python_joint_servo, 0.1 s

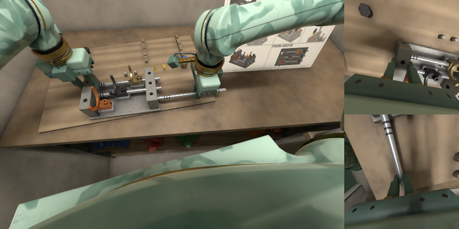R joints 110 45 -103 133 117 -96 33, 377 -157 888, 1 1 -100, 99 -11 1, 12. L joints 81 40 -63 111 131 -137 -69, 480 185 912, 0 0 -100, -11 -99 0, 30. Torso joints 242. Base. Camera 166 -15 1253, 39 -10 -91, -25 -97 0
right.servo_j([1.911, 0.789, -1.804, 2.329, 2.035, -1.667, 0.577])
right.gripper.move(0.012)
left.servo_j([1.408, 0.702, -1.096, 1.936, 2.286, -2.398, -1.205])
left.gripper.move(0.030)
torso.move(0.242)
base.move(0.000, 0.000, 0.000)

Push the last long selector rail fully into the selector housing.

right.servo_j([1.913, 0.752, -1.802, 2.315, 2.038, -1.663, 0.597])
right.gripper.move(0.000)
left.servo_j([1.407, 0.702, -1.096, 1.937, 2.286, -2.397, -1.204])
left.gripper.move(0.019)
